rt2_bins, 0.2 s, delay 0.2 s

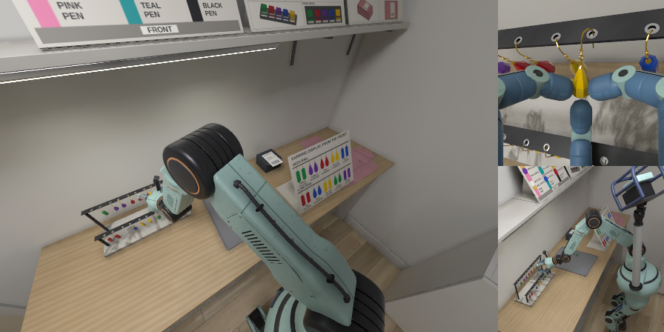R 626 302 139, 81 36 -47, -10 -70 -71, 13, tips 0 -15 132, 13 7 132, -11 7 131. Base. Camera 42 167 739, 61 -38 -70, -53 -85 0

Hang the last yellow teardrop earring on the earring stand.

0 128 128 128 128 128 128 233 128 126 129 130 130 129 128 128 128 128 128 128
